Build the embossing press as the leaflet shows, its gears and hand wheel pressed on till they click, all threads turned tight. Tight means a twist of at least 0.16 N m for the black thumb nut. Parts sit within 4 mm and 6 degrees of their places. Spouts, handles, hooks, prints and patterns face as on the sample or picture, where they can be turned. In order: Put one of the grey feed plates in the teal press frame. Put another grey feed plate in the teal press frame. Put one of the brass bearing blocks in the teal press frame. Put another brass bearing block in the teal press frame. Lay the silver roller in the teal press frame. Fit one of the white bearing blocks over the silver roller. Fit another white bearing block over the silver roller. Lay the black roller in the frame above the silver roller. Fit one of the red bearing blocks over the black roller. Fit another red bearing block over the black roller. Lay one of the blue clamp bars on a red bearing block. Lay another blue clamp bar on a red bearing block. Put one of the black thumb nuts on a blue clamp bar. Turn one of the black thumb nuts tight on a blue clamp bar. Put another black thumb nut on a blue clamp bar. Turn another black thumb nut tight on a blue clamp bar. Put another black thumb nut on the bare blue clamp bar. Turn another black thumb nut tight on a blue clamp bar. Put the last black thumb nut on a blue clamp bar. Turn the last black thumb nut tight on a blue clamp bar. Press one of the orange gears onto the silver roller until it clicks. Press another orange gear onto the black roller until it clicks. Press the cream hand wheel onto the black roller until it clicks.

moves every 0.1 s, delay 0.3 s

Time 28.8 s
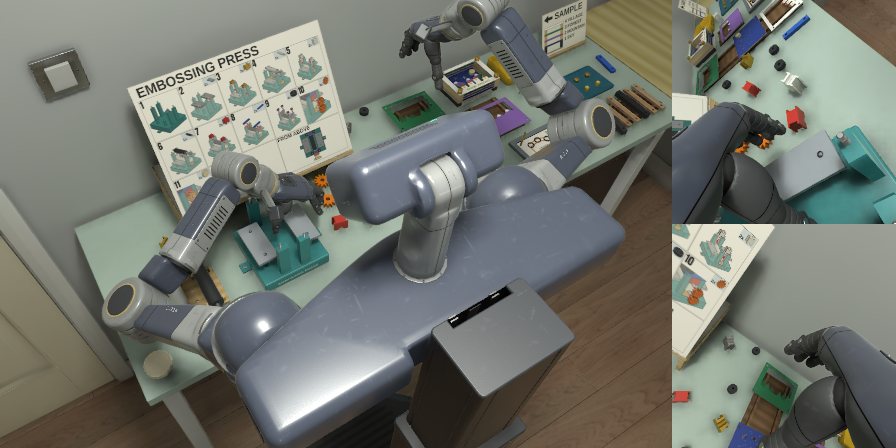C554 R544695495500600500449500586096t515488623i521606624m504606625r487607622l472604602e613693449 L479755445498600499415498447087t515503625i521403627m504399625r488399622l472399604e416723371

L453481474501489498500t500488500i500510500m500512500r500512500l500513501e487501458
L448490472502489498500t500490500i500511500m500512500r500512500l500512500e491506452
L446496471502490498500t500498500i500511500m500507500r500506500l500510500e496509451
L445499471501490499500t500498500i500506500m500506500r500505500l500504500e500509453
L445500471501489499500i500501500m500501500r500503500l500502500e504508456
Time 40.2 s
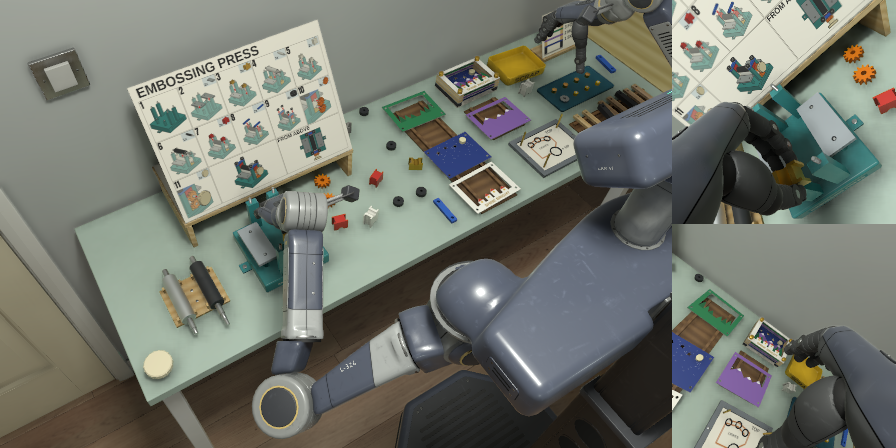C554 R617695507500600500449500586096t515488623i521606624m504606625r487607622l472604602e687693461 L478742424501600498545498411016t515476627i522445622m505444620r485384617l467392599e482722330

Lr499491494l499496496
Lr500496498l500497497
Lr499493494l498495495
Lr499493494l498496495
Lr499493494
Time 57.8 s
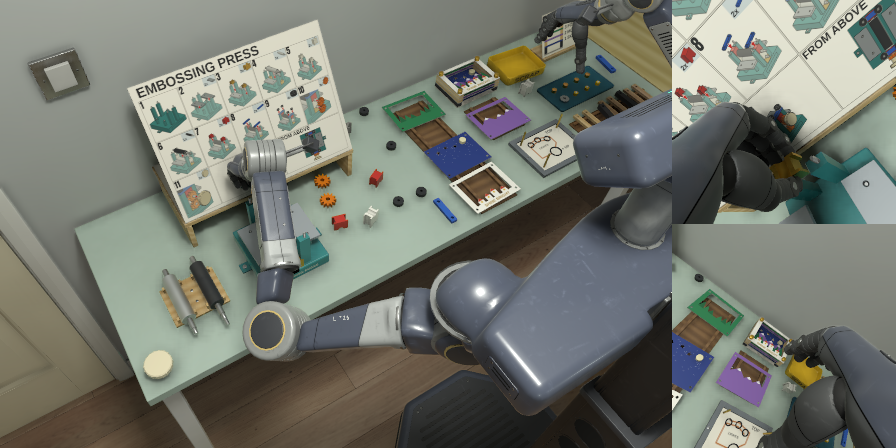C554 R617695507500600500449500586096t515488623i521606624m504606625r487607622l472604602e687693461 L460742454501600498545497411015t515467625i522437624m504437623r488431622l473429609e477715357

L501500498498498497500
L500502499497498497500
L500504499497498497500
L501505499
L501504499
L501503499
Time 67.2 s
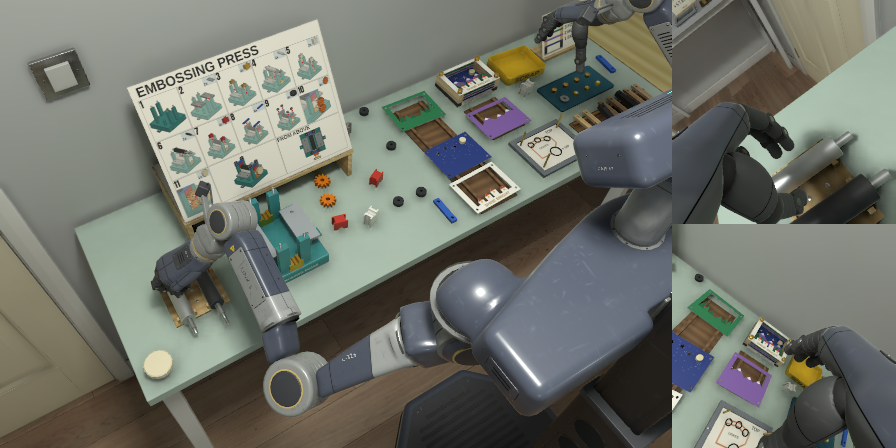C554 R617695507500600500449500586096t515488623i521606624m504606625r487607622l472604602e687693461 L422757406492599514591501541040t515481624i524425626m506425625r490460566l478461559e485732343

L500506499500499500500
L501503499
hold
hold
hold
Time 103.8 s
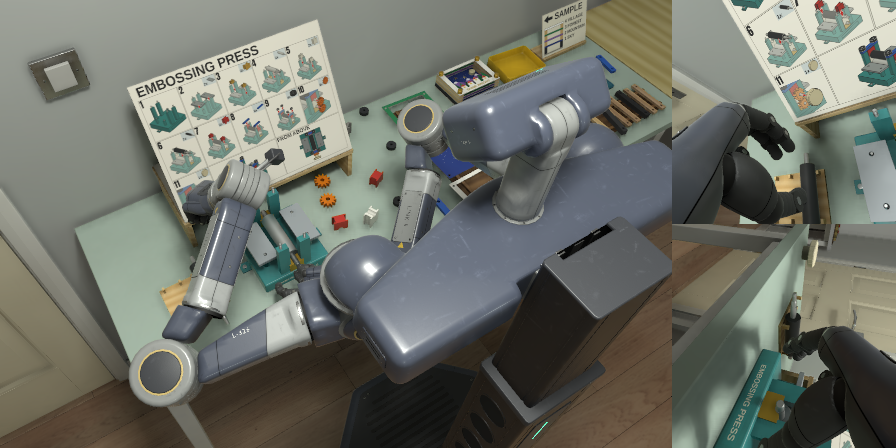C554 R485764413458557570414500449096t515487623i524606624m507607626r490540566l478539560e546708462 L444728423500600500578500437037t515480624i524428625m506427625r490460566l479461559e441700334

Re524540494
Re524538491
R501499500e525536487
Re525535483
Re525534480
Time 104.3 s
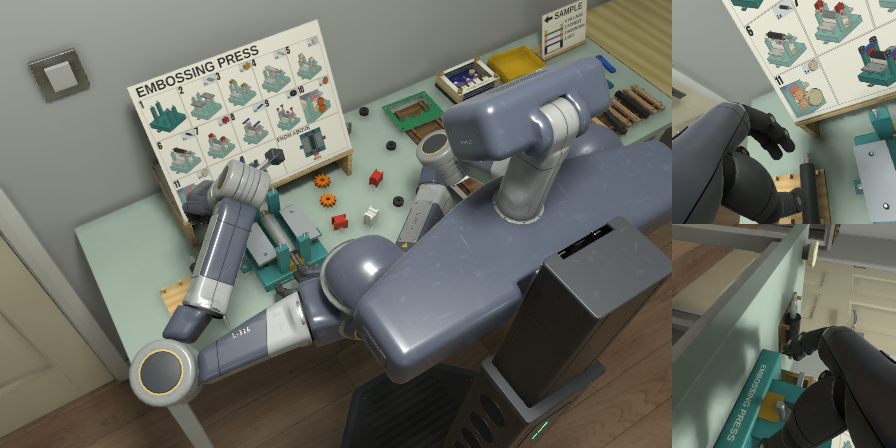C554 R485765413458557570414500449096t515487623i524606624m507607626r490540566l478539560e558730462 L444728423500600500578500437037t515480624i524428625m506427625r490460566l479461559e441700334

Re524531477
Re523528475
Re523525472
Re522523470
Re520519470
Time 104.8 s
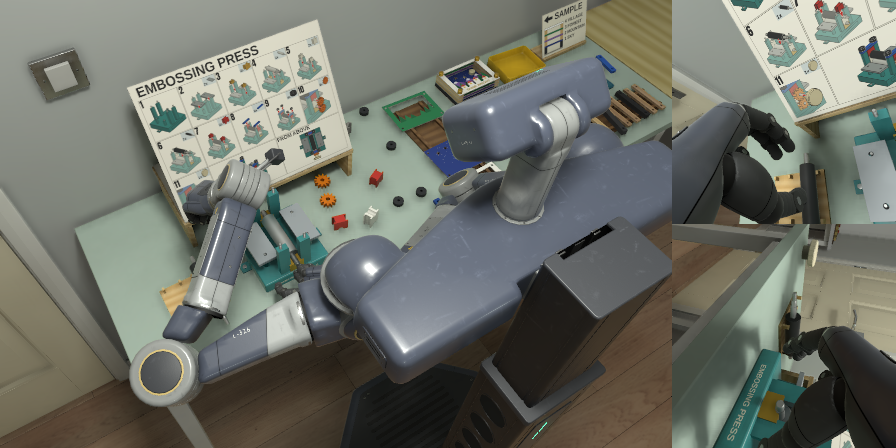C554 R485764413458557570414500449096t515487623i524606624m507607626r490540566l478539560e572749453 L444728423500600500578500437037t515480624i524428625m506427625r490460566l479461559e441700334

Re517516471
Re515513472
R501499500t500507502i500496502m500497500e513510475
R501497500t500516502i500485502m500489500e506505485
R502494500t500516501i500485501m500488500e499501495
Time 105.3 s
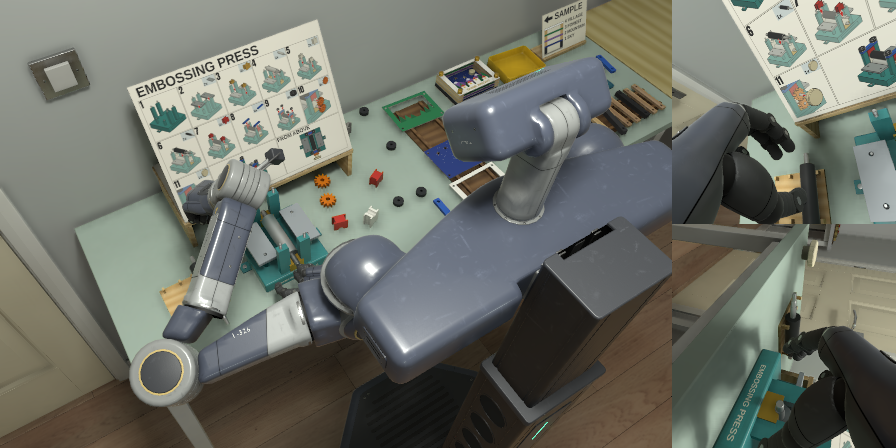C554 R485764413458557570414500449096t515487623i524606624m507607626r490540566l478539560e584761437 L444728423500600500578500437037t515480624i524428625m506427625r490460566l479461559e441700334

R502492500t500511500i500490500m500489500e496499501
R503491501t500509499i500491499m500489499e496498502
R505489504t500512500i500490500m500488500e499499501
R507487506t500513500i500489500m500488500
R510487509t500511500i500488500m500488500
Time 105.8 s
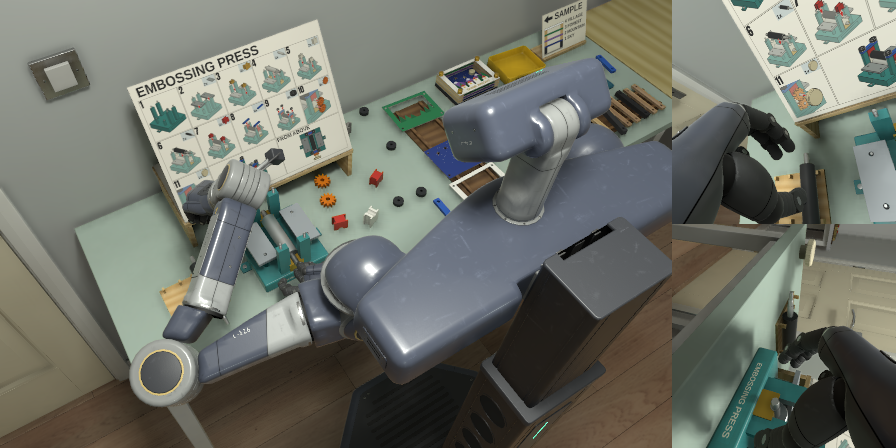C554 R485762413458557570414500449073t515504625i523590626m507594626r490540566l478539560e586764430 L444728423500600500578500437037t515480624i524428625m506427625r490460566l479461559e441700335

R513489511t500508500i500493500m500488500
R516490515t500502499i500498499m500498499r500500499l501500499
R519490517t500499500i500498500m500499500r500501500l501500500
R521493519t501500500i500498500m500499500
R523496522t501506500i500496500m500495500r500500499l500500499
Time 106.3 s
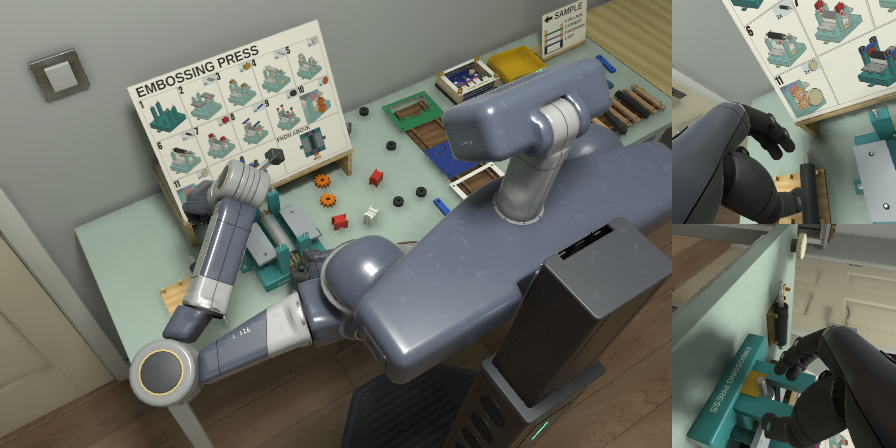C554 R489756417457557570414500448039t515521624i523574626m507575625r490540566l478539560e589764430 L444728423500600500578500437037t515480624i524428625m506427625r490460566l479461559e441700335

R525498524t500499500i500499500m500499500r500500501l499500500
R526499524t500505499i500497499m500498499r500500499l500500499
R526499524t499500500i501500500m500499500r500500501l500500501
R526499525i500501500
R526500525m500500501
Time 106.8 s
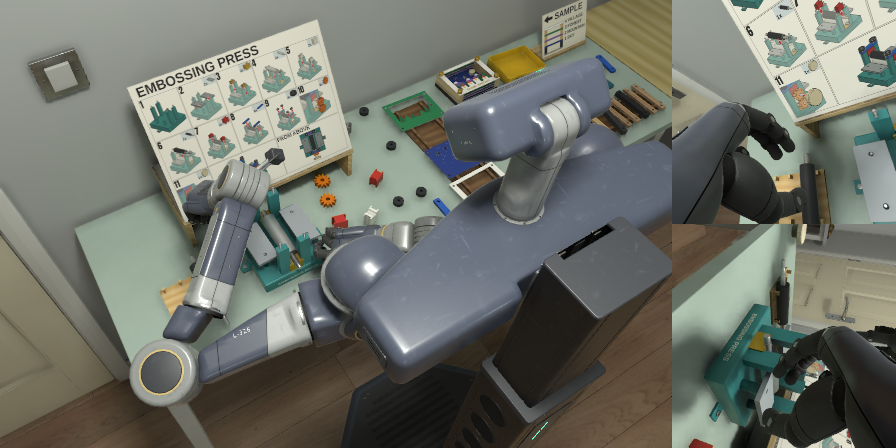C554 R500753429457557570414500448033t516523624i523571625m507571625r490540565l479539559e605767417 L444728423500600500578500437037t515480624i524428625m506427625r490460566l479461559e441700334

R526500525501501500500t500499500
R526500525500501500500
R526500525500502499500
R526500525499503499500
R526500525499503499500
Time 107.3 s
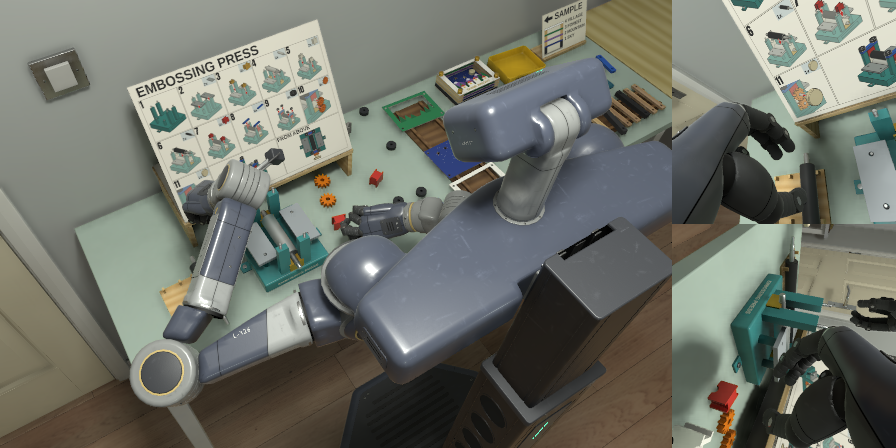C554 R514753442458557571414500449033t515523624i524571625m507571625r490540566l478539560e616763396 L444728423500600500578500437037t515480624i524428625m506427625r490460566l479461559e441700334

R525499525498504500500
R525499525498505500500
R526499525498506499500
R525499525497507499500
R525500525496508499500
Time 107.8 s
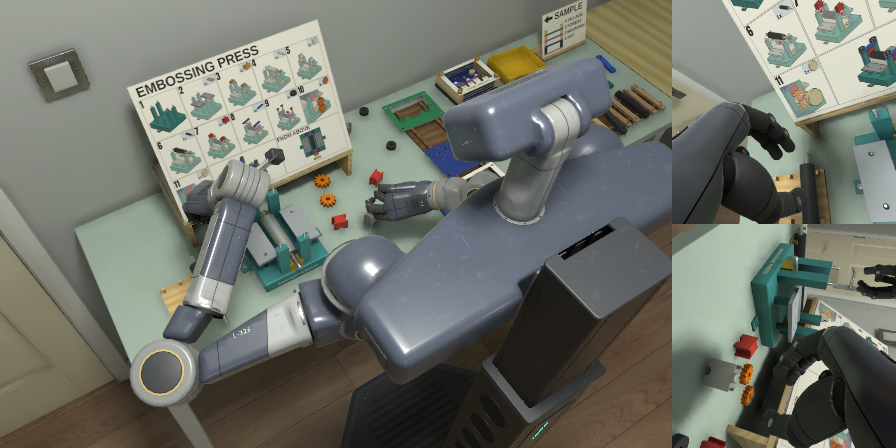C554 R528753456462559571412499453033t515523624i524571625m507571625r490540566l478539560e616761389 L444728423500600500578500437037t515480624i524428625m506427625r490460566l479461559e441700334

R525500525496508499500
R525500524496508499500
R525499525496509500500
R525499525496509500500
R525499525496508500500
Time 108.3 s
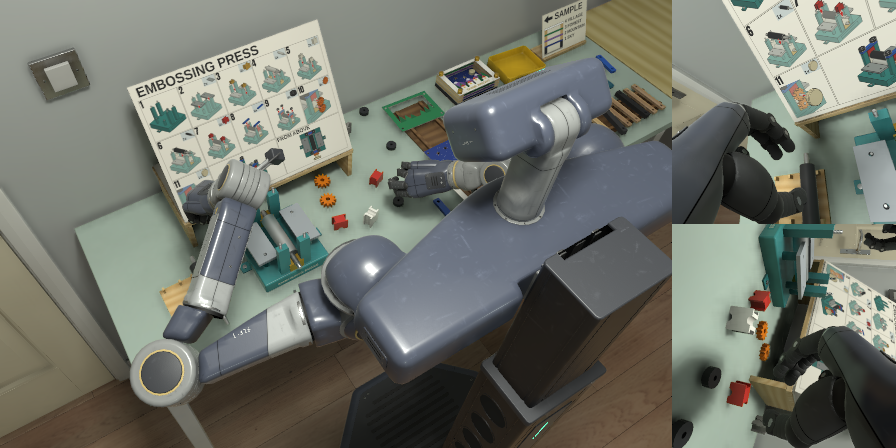C554 R542753471472564572406498465033t515523624i524571625m507571625r490540566l478539560e610763392 L444728423500600500578500437037t515480624i524428625m506427625r490460566l479461559e441700334

R525499525496508500500
R526499525496509500500
R526500525496509500500
R525499525497508500500
R524499525497508500500
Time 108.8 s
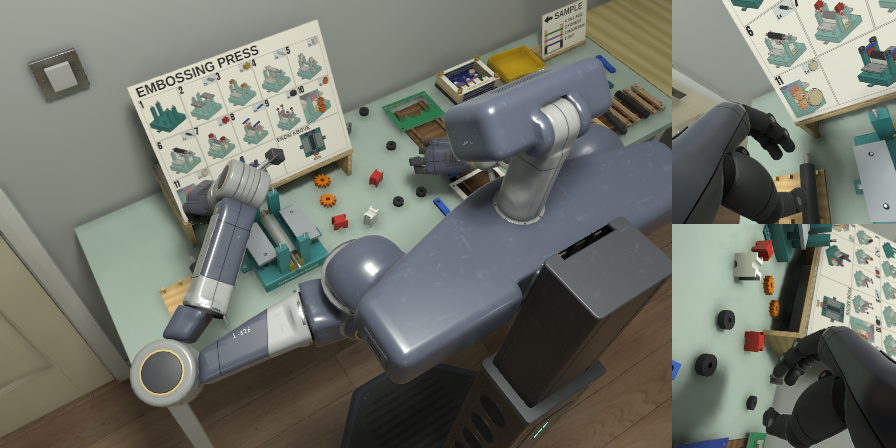C554 R555753484483569570402496480033t515523624i524571625m507571625r490540566l478539560e604766401 L444728423500600500578500437037t515480624i524428625m506427625r490460566l479461559e441700334

R525499525496509500500
R526499525496509501500
R525499524496508501500
R525500525497508501500e504498523
R525500525497509501500e505497523
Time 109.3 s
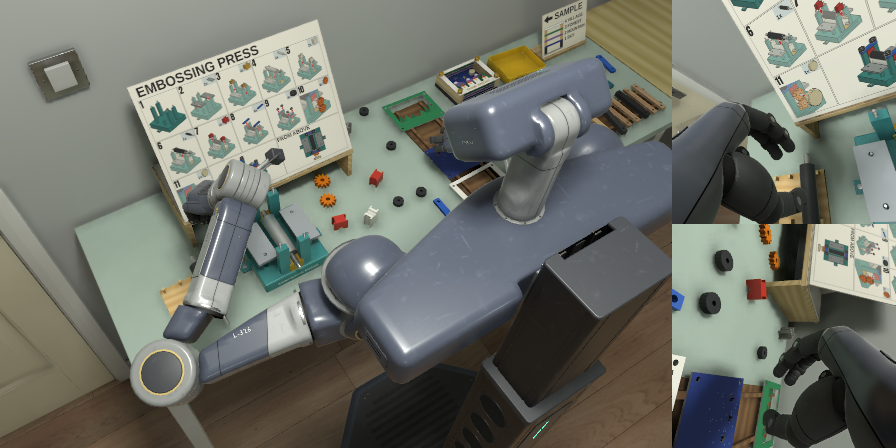C554 R569753498494574567400495497033t515523624i524571625m507571625r490540566l478539560e601767415 L444728423500600500578500437037t515480624i524428625m506427625r490460566l479461559e441700334

R526499525496509501500e503496523
R525499525496508501500
R525499525497508502500
R525499524497508502500
R525499524497508502500
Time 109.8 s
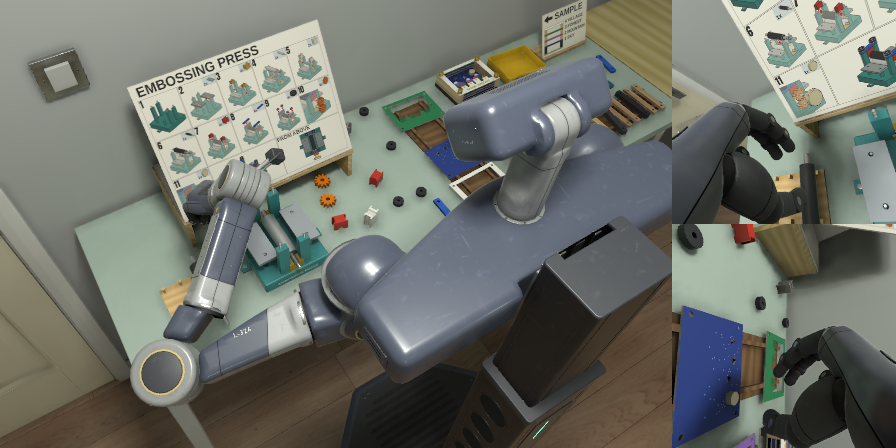C554 R583753512503579561401493513033t515523624i524571625m507571625r490540566l478539560e602766428 L444728423500600500578500437037t515480624i524428625m506427625r490460566l479461559e441700334

R525499525497509501500
R525499525497509501500
R525499525497508502500
R525499525497508503500
R525499525498508503500
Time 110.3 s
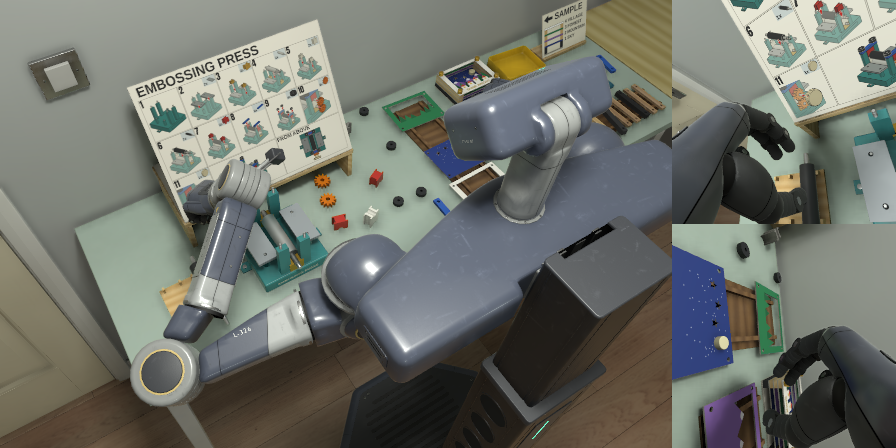C554 R597753526509583555405491529033t515523624i523571625m507571625r490540566l478539560e604762440 L444728423500600500578500437037t515480624i524428625m506427625r490460566l479461559e441700334

R526499524498509502500
R525499524497509502500
R524499525497508502500
R525499525498508502500
R524499524498508503500
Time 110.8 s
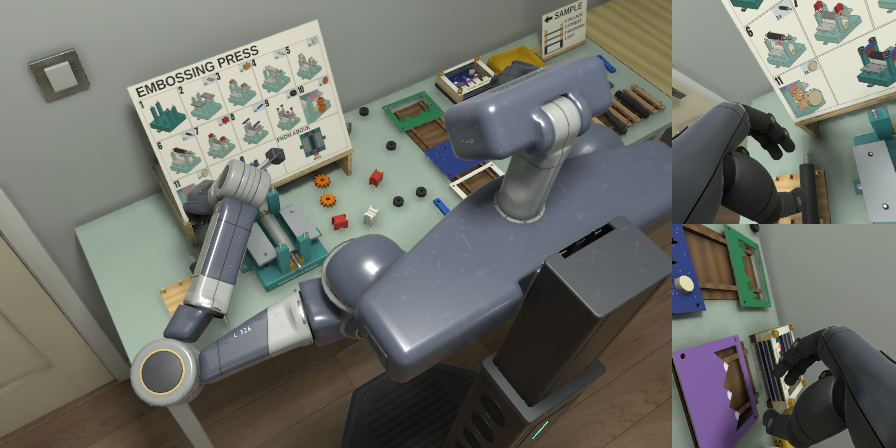C554 R611753540513587548411489545033t515523624i524571625m507571625r490540566l478539560e608756452 L444728423500600500578500437037t515480624i524428625m506427625r490460566l479461559e441700334

R523500524498508503500
R521501524498508503500
R518503523498508503500
R515505520499508502500
R511507518499507502500
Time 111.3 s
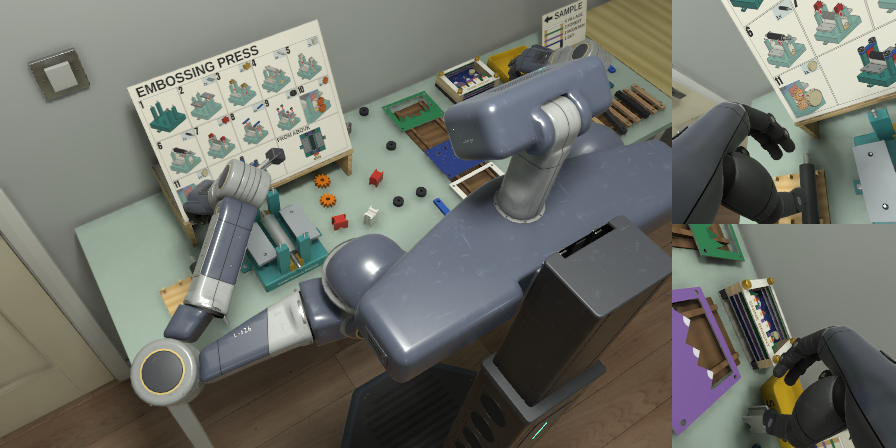C554 R624753554515590540420487558033t515523624i524571625m507571625r490540566l478539560e612748462 L445728423500600500578500437037t515480624i524428625m506427625r490460566l479461559e441700334

R508508515499505502500
R505509512500504501500
R502510509500504501500
R500510507
R500508504500501500500
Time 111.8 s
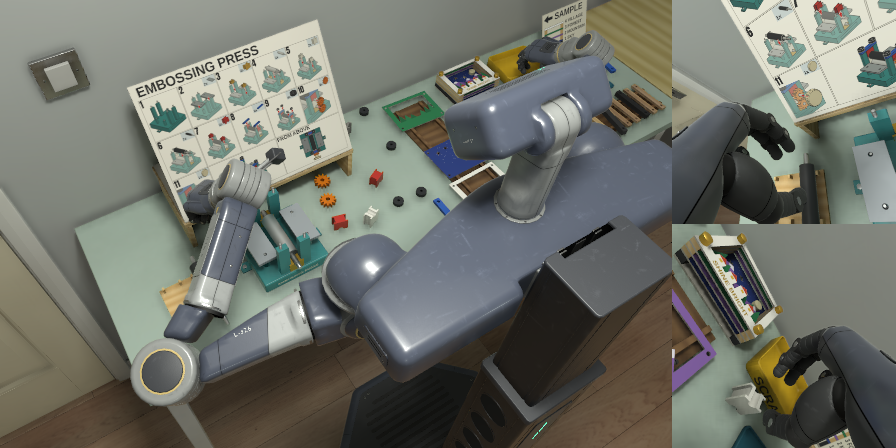C554 R632757566516592535429486569033t515523624i523571625m507571625r490540566l478539560e615741469 L445728423500600500578500437037t515480624i524428625m506427625r490460566l479461559e441700334

R500505502500501500500
R499504500
R500503499
R500502499
hold
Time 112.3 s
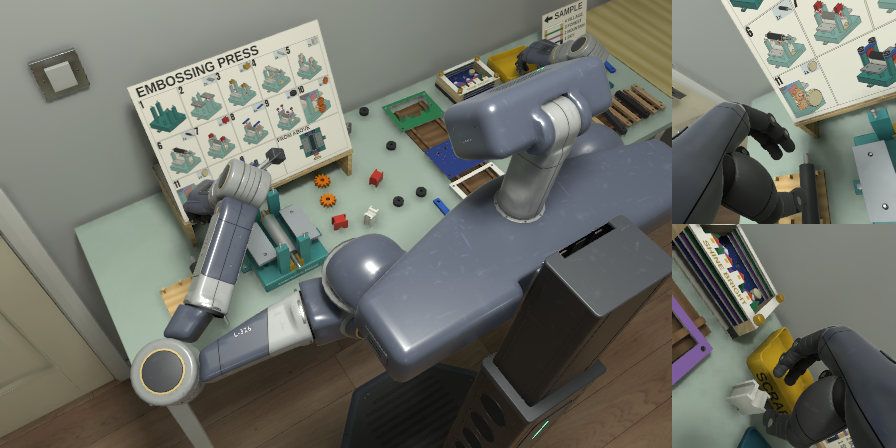C554 R632762569516593534432486572033t515523624i523571625m507571625r490540566l478539560e615741469 L445728423500600500578500437037t515480624i524428625m506427625r490460566l479461559e441700334

hold
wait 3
R499499498
hold
hold
hold
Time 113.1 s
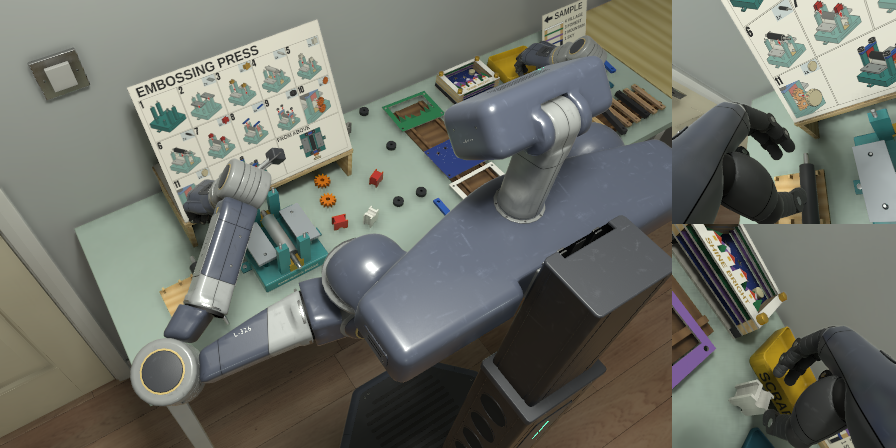C554 R632763569516593534432486572033t515523624i523571625m507571625r490540566l478539560e615741469 L445728423500600500578500437037t515480624i524428625m506427625r490460566l479461559e441700334

R501502499
R501505499500500501500
R501508499
R500511499
R500512499
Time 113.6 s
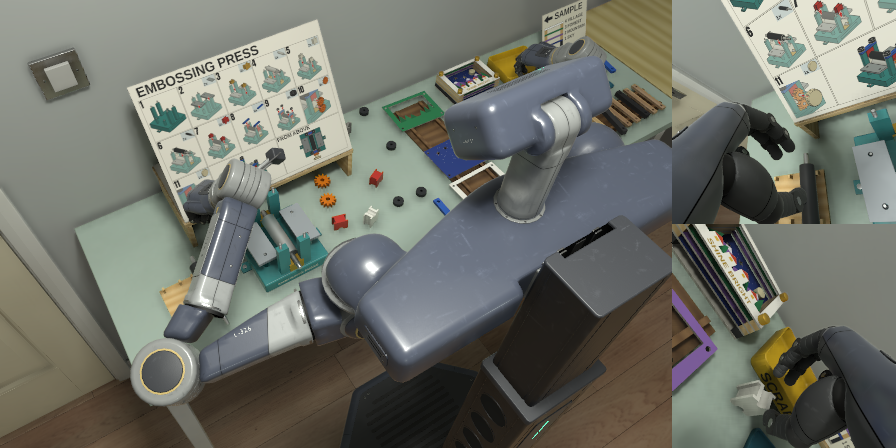C554 R632764569516593534432486572033t515523624i523571625m507571625r490540566l478539560e615741469 L445728423500600500578500437037t515480624i524428625m506427625r490460566l479461559e441700334

R500511499
R500508499
R501505499
hold
R500500499
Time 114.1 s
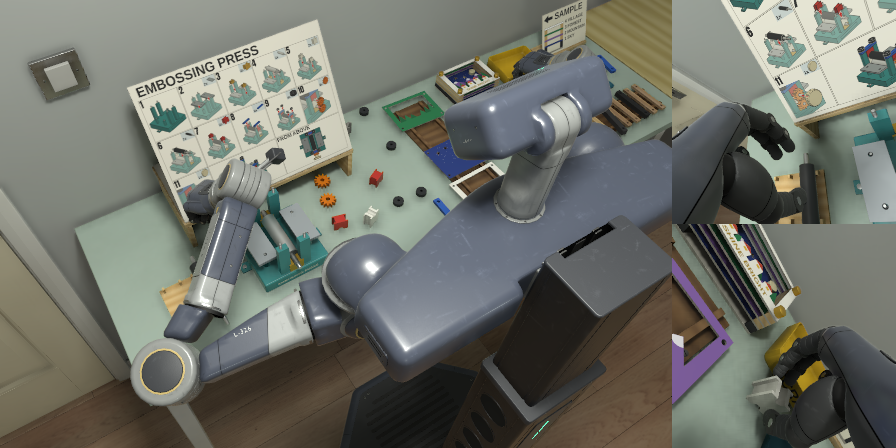C554 R632770569515593533432485572033t515523624i523571625m507571625r490540566l478539560e614743468 L445728423500600500578500437037t515480624i524428625m506427625r490460566l479461559e441700334

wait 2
Rt500504500i500497500m500495500
Ri500496500
Rt500504500i500496500m500494499
Rt500504500i500496500m500494500
Ri500496500m500495500
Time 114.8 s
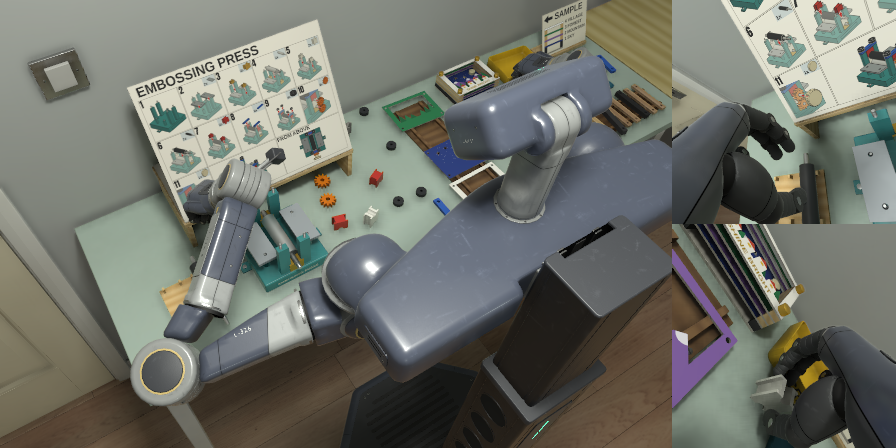C554 R632771569515593534432485572031t515524624i523570625m507570626r490540566l478539560e614743467 L445728423500600500578500437037t515480624i524428625m506427625r490460566l479461559e441700334

Rt500503500i500496500m500495500
Rt500499500i500496500m500500499
Ri500496500
Ri500498500m500501500
Rt501510498i500498499m500495499r500500499l501500499
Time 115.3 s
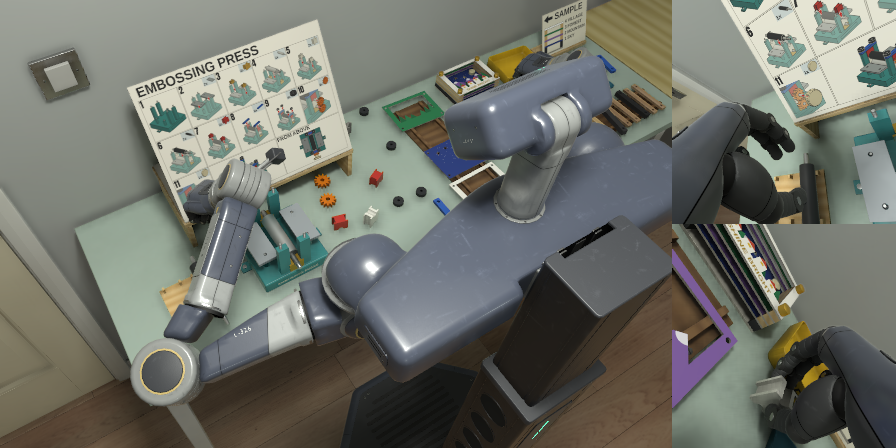C554 R632771569515593534432485572019t515528624i524564625m507562626r490540566l478539560e614743467 L445728423500600500578500437037t515480624i524428625m506427625r490460566l479461559e441700334

Rt502519495i499495498m499491497r500500497l501500497
Rt502524492i498491496m499489495
Ri498490496r500500497l501500497
Ri499489497m499489496r500500497l501500497
Rt502521493r500500497
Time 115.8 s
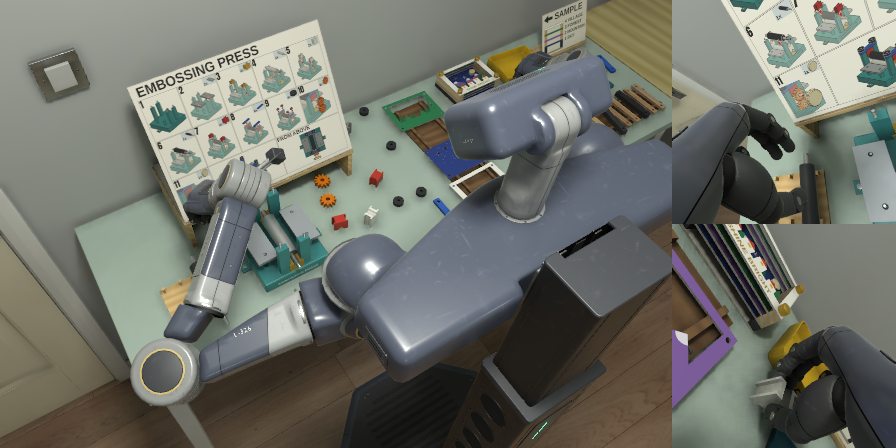C554 R632771569515593534432485572017t515530624i524562625m507561625r490540565l479539559e614743467 L445728423500600500578500437037t515480624i524428625m506427625r490460566l479461559e441700334

Rr500500497l500500498
hold
Rm500489495r500501497l500500498
R501497499
R501492499
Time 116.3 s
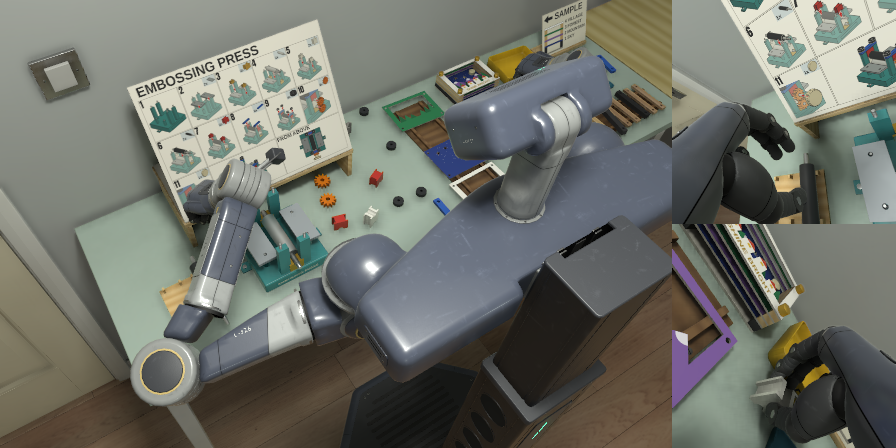C554 R632771569515593534432485572015t515530624i524561625m505561625r491540560l479539554e614743467 L445728423500600500578500437037t515480624i524428625m506427625r490460566l479461559e441700334

R500478499i498490496r499501498l500501499
R500466499
R500465499
R501472499r500502499l500501499
R501484499
R500495499
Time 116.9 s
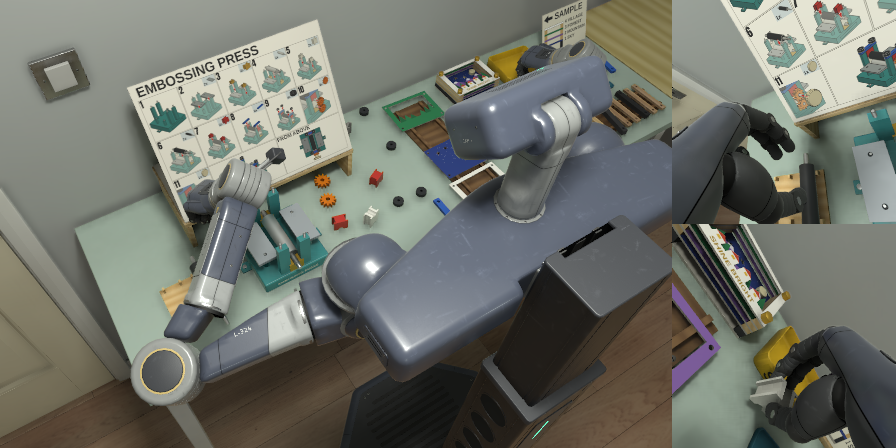C554 R632763569515593534432485572015t515530624i524561625m506560625r490541557l479540552e615741469 L445728423500600500578500437037t515480624i524428625m506427625r490460566l479461559e441700334

hold
hold
hold
B499505500
B496513500
B493523500
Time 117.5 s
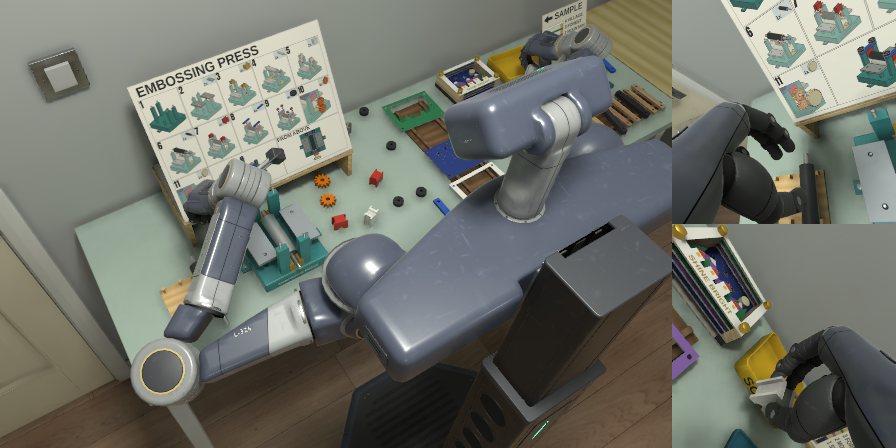C554 R632755569515593534432485572015t515530624i524561625m506560625r490543556l478541551e615739471 L445728423500600500578500437037t515480624i524428625m506427625r490460566l479461559e441700334

B491533500
B489541500
B487548499
B485553499
B483558499
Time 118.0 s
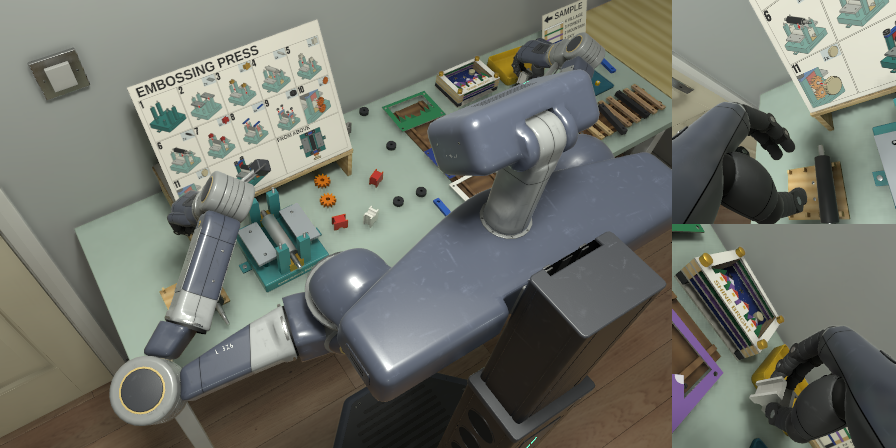C554 R624756560515593534432485572015t515530624i524561625m506560625r490543556l478541551e609739464 L437728414500600500578500437037t515480624i524428625m506427625r490460566l479461559e435700327

B482562500
B482564500
B482564500
B482564499
B483562499
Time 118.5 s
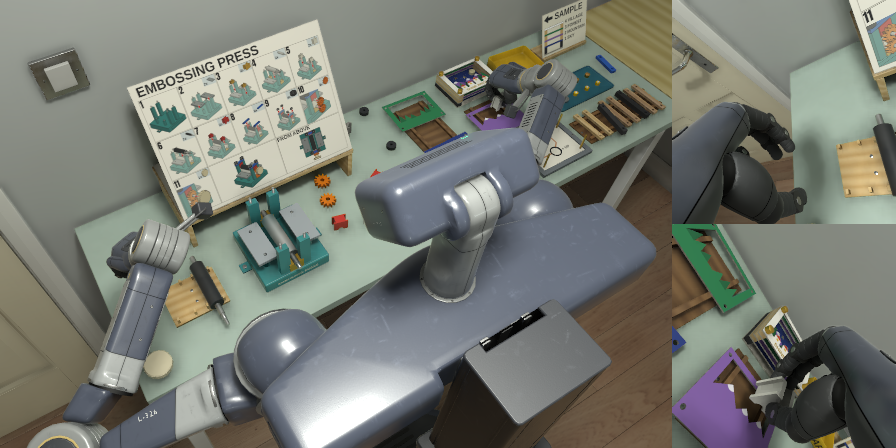C554 R602756536515593533432485572015t515530624i524561625m506560625r490543556l478541551e588739441 L414728391500600500578500437037t515480624i524428625m506427625r490460566l479461559e413700305

B484558499
B485553500
B486548500
Rt501521493l500501500 B488540500
B491532500
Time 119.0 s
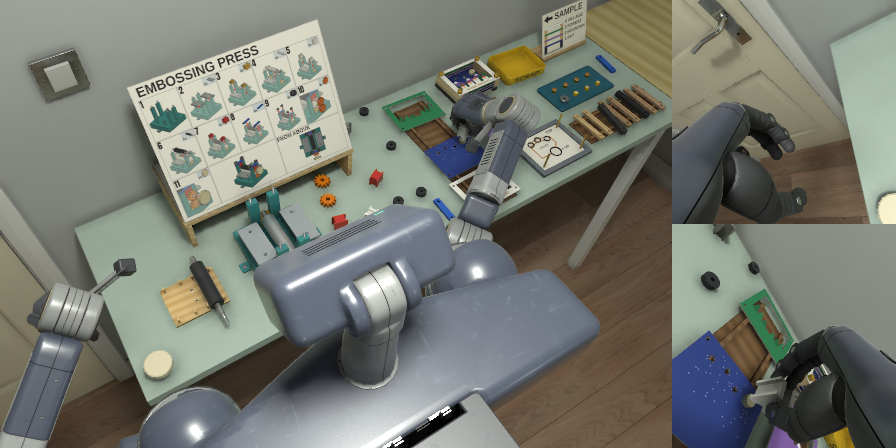C554 R578755510516593534432485572015t515530624i524561625m506560625r490543556l478541551e563739415 L389728365500600500578500437037t515480624i524428625m506427625r490460566l479461559e388700279

B494523500
B496514499
hold
hold
hold
